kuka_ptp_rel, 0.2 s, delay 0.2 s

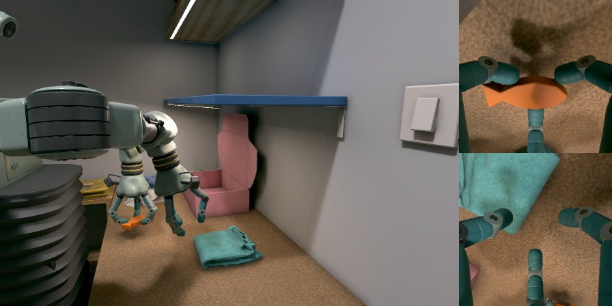R joints 100 38 -102 113 -129 93 48, 516 -163 92, 27 0 -96, -96 -3 -27, 54, tips 0 -35 146, 31 18 146, -30 17 146. L joints 83 15 -90 116 -133 111 152, 378 0 36, 0 -1 -100, 7 100 -1, 42, tips 0 29 132, 24 -12 131, -27 -15 132. Torso joints 269. Base. Camera 463 -840 385, 23 96 -17, 97 -23 1

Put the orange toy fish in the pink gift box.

R: GRIP(54.1)
L: PTP_REL {A1 2.42, A2 2.58, A3 0.71, A4 1.00, A5 1.22, A6 0.41, A7 -2.86}
L: GRIP(27.9)
